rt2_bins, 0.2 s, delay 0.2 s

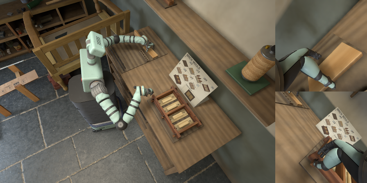R 474 -271 144, -1 0 -100, 94 34 -1, 22, tips 12 22 104, 18 57 105, 3 56 105. L 665 328 52, 0 0 -100, -94 -35 0, 81, tips 13 9 104, 18 -86 105, 3 -88 105. Base. Camera 226 -910 1388, 11 48 -87, 97 -23 0

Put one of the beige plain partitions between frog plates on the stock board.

0 128 128 128 128 128 128 185 128 128 128 128 128 128 128 128 128 128 128 122 128 128 128 0 128 128 128 128 128 128 128 128 128 128 128 128
